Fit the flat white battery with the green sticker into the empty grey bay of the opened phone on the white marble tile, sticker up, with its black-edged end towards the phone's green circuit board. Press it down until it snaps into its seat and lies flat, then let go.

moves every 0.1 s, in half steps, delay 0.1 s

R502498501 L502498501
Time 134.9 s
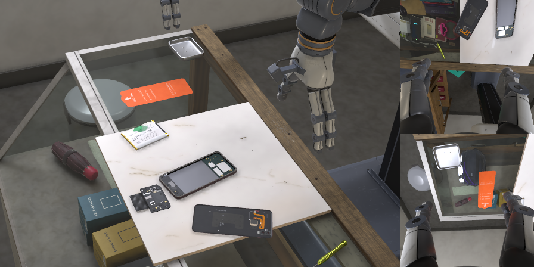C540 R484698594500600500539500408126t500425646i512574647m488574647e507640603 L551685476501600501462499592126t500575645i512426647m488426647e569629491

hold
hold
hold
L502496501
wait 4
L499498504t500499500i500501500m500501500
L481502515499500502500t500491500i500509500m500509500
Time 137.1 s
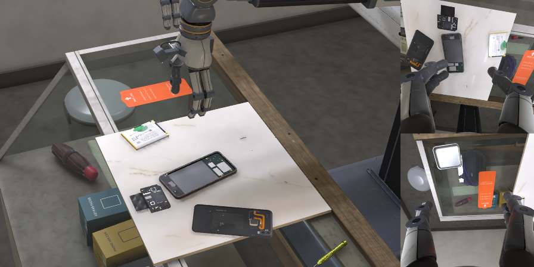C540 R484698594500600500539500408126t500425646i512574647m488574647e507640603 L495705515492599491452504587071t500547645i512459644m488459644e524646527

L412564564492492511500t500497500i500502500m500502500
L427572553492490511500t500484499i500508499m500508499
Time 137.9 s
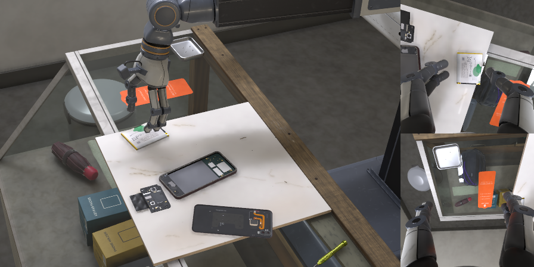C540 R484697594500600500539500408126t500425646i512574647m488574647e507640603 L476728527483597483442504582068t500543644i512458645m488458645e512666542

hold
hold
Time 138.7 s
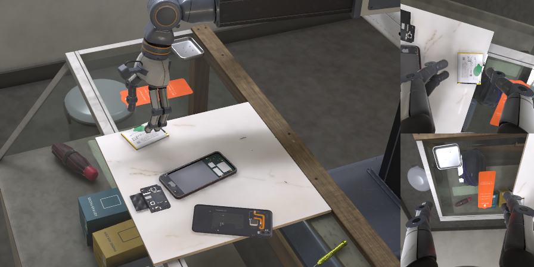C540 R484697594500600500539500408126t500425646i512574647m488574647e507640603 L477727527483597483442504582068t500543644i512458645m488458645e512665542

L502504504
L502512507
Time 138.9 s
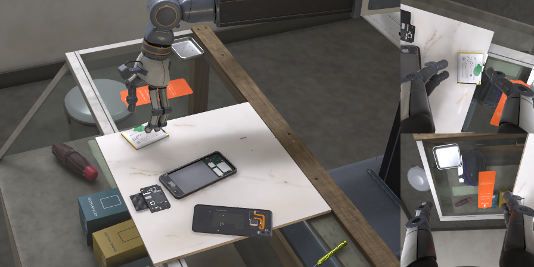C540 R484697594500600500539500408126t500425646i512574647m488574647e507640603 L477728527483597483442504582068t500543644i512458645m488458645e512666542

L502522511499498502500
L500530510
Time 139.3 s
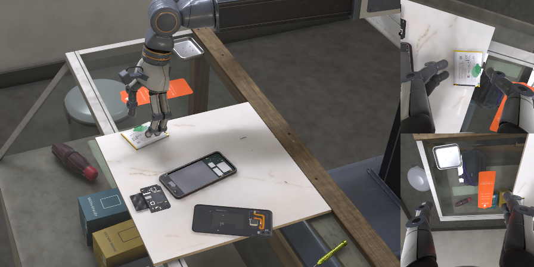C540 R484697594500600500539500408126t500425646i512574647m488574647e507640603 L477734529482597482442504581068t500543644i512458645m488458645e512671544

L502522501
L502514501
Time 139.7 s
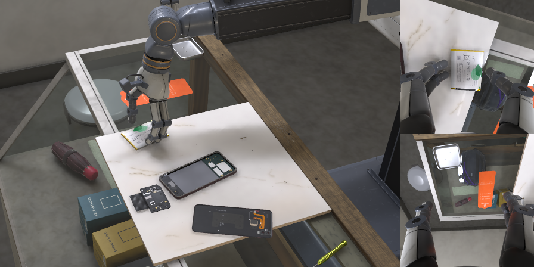C540 R484697594500600500539500408126t500425646i512574647m488574647e507640603 L477738529482597482442504581068t500543644i512458645m488458645e512674544

hold
L501508498t500497496i500504494m500504494
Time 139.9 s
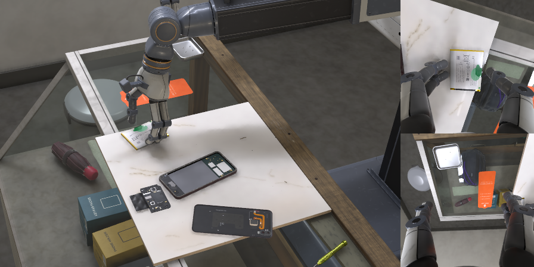C540 R484697594500600500539500408126t500425646i512574647m488574647e507640603 L477738530482597482442504581068t500543644i512458645m488458645e512674544

L500516497t500492492i500512486m500512486
L500516497t500488487i500511487m500511487
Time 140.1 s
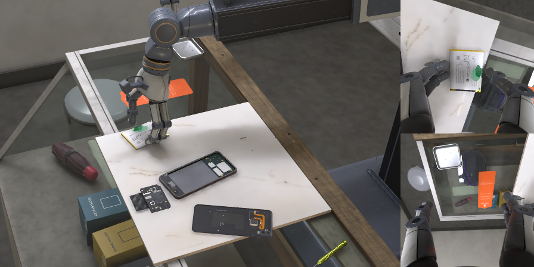C540 R484697594500600500539500408126t500425646i512574647m488574647e507640603 L477740529482597482442504581059t500540640i512464639m488464639e512676544

L498508499t500490490i500510492m500510492
L501504498t500497500i500509497m500499502
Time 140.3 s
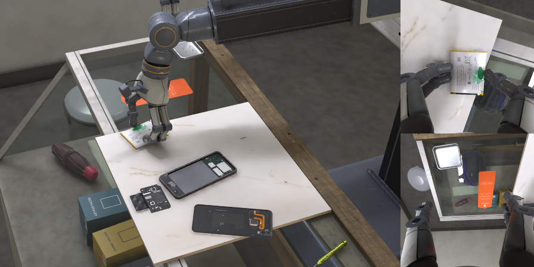C540 R484697594500600500539500408126t500425646i512574647m488574647e507640603 L476741529482597482442504581049t500534632i512471631m488466632e512677543

L501502498t500504507i500498500m500502500
L501504498t500497506i500499500m500507498
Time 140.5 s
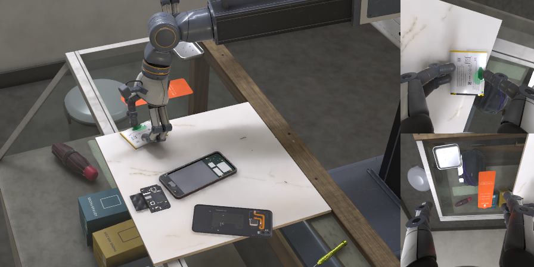C540 R484697594500600500539500408126t500425646i512574647m488574647e507640603 L476740529482597482442504581049t500536635i512474631m488465634e512677543

Lt500489502i500502499m500512496
Lt500486500i500506498
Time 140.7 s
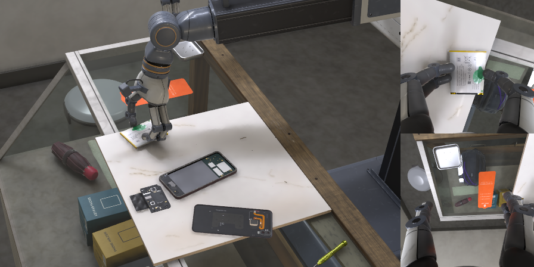C540 R484697594500600500539500408126t500425646i512574647m488574647e507640603 L476740529481597483442503581050t500536637i512473631m488465634e512676543

Lt500486498i500509496m500517493
Lt500485491i500507497
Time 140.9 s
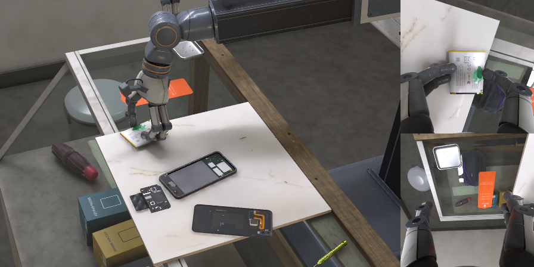C540 R484697594500600500539500408126t500425646i512574647m488574647e507640603 L476740530481597483442503581047t500535637i512477629m488464634e512676543

Lt500485490
L504508495i500502500m500519493
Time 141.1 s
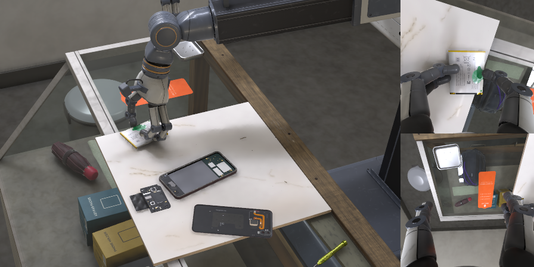C540 R484697594500600500539500408126t500425646i512574647m488574647e507640603 L476741529481597483442503581046t500535634i512481627m488463633e512677543

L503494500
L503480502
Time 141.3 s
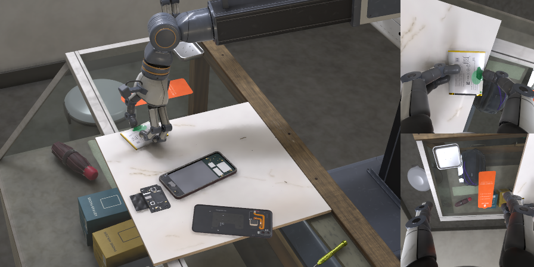C540 R484697594500600500539500408126t500425646i512574647m488574647e507640603 L476741529482597483442504581045t500535634i512482627m488462633e512677543

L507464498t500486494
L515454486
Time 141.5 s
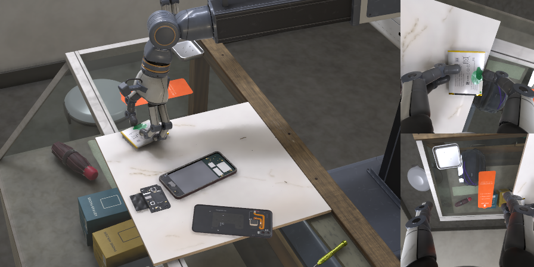C540 R484697594500600500539500408126t500425646i512574647m488574647e507640603 L476738529482597482442504581045t500535633i512482627m488462633e512674543

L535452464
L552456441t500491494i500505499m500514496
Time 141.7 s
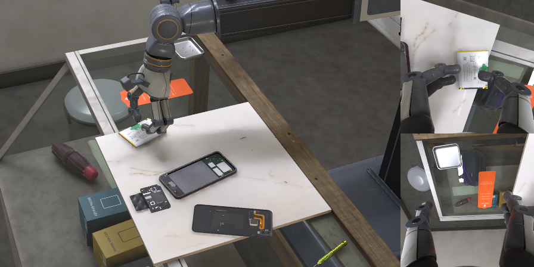C540 R484697594500600500539500408126t500425646i512574647m488574647e507640603 L479733526482597482442504581024t500522628i512482627m488480627e515670541

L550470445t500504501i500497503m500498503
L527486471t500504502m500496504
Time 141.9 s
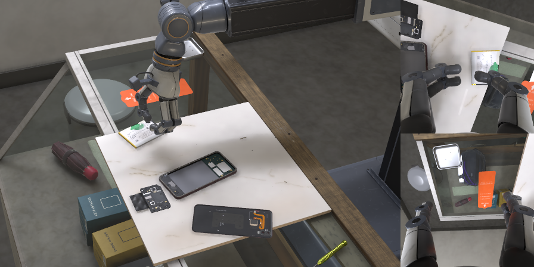C540 R484697594500600500539500408126t500425646i512574647m488574647e507640603 L485730520482597482442504581020t500520626i512484628m488484627e520667536

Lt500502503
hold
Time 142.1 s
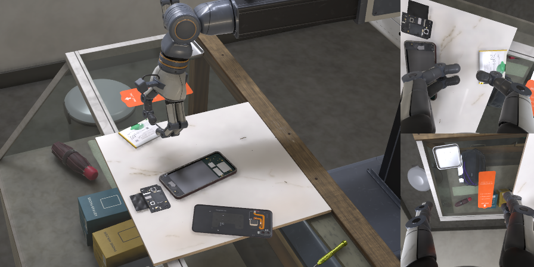C540 R484697594500600500539500408126t500425646i512574647m488574647e507640603 L485729519482597482442504581027t500524629i512480630m488479630e521667535

L500496503t500505500i500492500m500493500
L497498510t500512503i500484506m500485506
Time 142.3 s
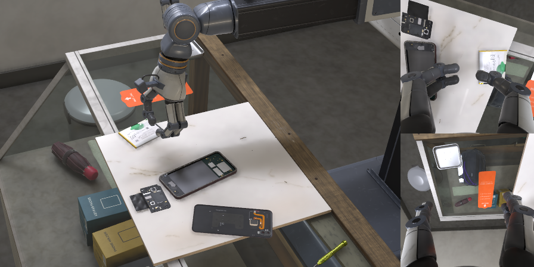C540 R484697594500600500539500408126t500425646i512574647m488574647e507640603 L485729519482597482442504581029t500524629i512478630m488478631e521667535

L491498518500498500500t500515509i500483512m500484512
L483500525t500514513
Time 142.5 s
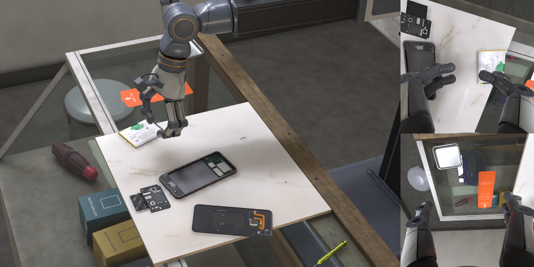C540 R484697594500600500539500408126t500425646i512574647m488574647e507640603 L484730520482597482441504581050t500533633i512466637m488466637e520667536

L479500531500496500500t500509510i500493507m500492507
L479502534500496500500i500496504
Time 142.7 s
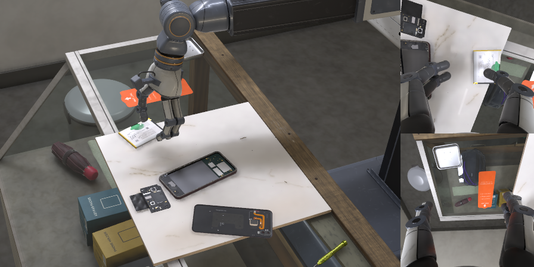C540 R484697594500600500539500408126t500425646i512574647m488574647e507640603 L482730524483597482440504580064t500541642i512460642m488461642e517668539

L480502533500494500500m500497502
L481502531502494501500
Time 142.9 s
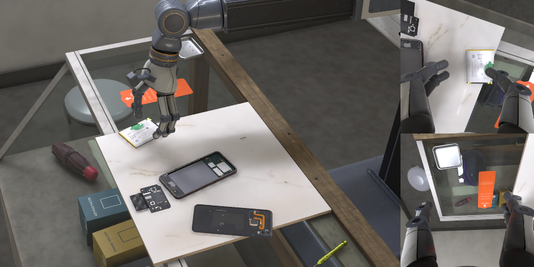C540 R484697594500600500539500408126t500425646i512574647m488574647e507640603 L480730527483597482439504579067t500542643i512458644m488458644e515668542

L483504525500494500500
L490506517500494500500
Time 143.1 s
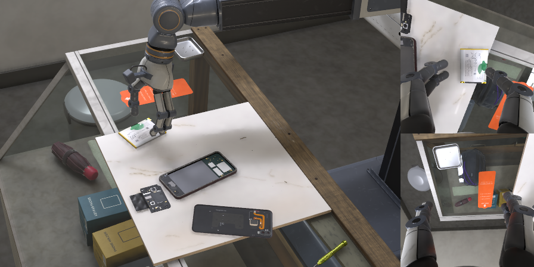C540 R484697594500600500539500408126t500425646i512574647m488574647e507640603 L478731530484597481437504578068t500542643i512458645m488458644e513669544

L493504512500494500500t500501500
hold
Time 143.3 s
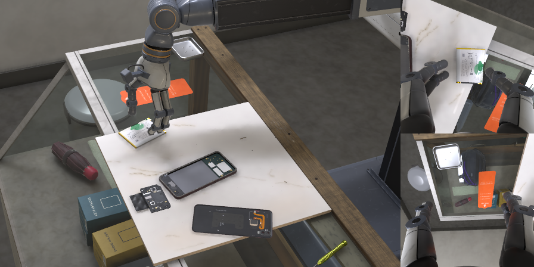C540 R484697594500600500539500408126t500425646i512574647m488574647e507640603 L477732531484597481435504576068t500543643i512458645m488458644e512669546

hold
hold
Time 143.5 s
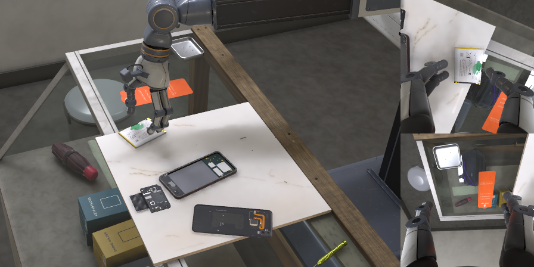C540 R484697594500600500539500408126t500425646i512574647m488574647e507640603 L477732531484597481435504576068t500543643i512458645m488458644e511669546

hold
hold
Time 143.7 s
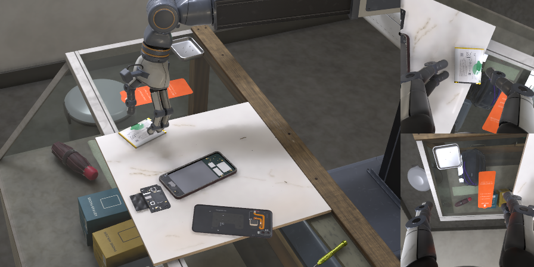C540 R484697594500600500539500408126t500425646i512574647m488574647e507640603 L477732531484597481435504576068t500543643i512458645m488458644e511669546

L500504500
L499510502
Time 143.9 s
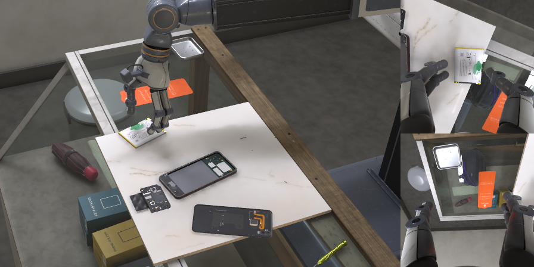C540 R484697594500600500539500408126t500425646i512574647m488574647e507640603 L477732531484597481435504576068t500543643i512458645m488458644e511670546

L498516503
L496518505
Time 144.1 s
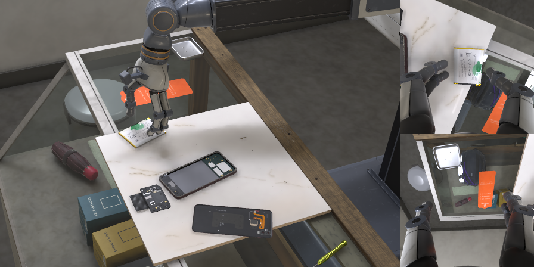C540 R484697594500600500539500408126t500425646i512574647m488574647e507640603 L476734531484597481435504576068t500543643i512458645m488458644e511671546

L498516503
L499510502
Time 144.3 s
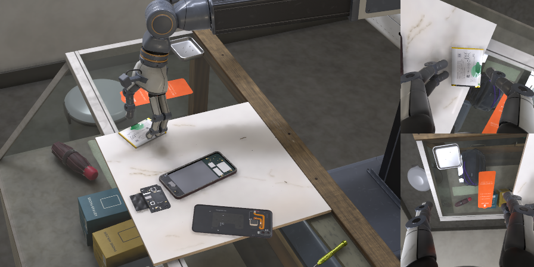C540 R484697594500600500539500408126t500425646i512574647m488574647e507640603 L476736532484597481435504576068t500543643i512458645m488458644e510673546

L504504498
L508500493
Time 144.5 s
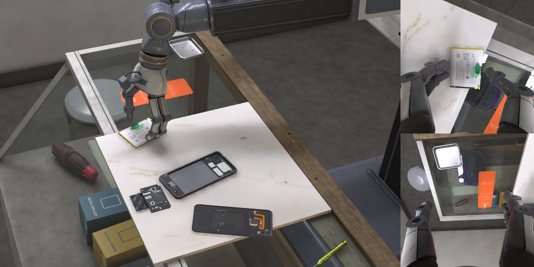C540 R484697594500600500539500408126t500425646i512574647m488574647e507640603 L476737532484597481435504576068t500543643i512458645m488458644e510674546

L512498487
L516496485
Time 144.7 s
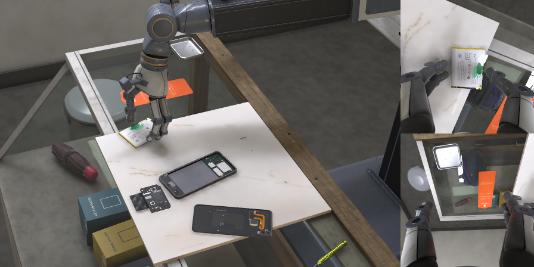C540 R484697594500600500539500408126t500425646i512574647m488574647e507640603 L477737530484597481435504576068t500543643i512458645m488458644e511674545

L519496482
L519496482
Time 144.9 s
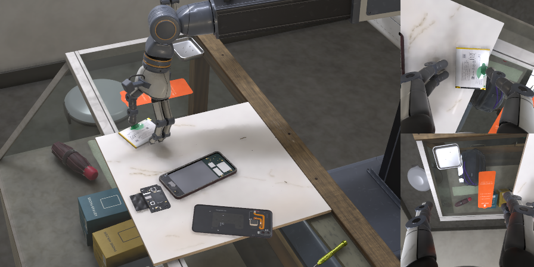C540 R484697594500600500539500408126t500425646i512574647m488574647e507640603 L479737529484597481435504576068t500543643i512458645m488458644e513674544

L516498482
L514498485
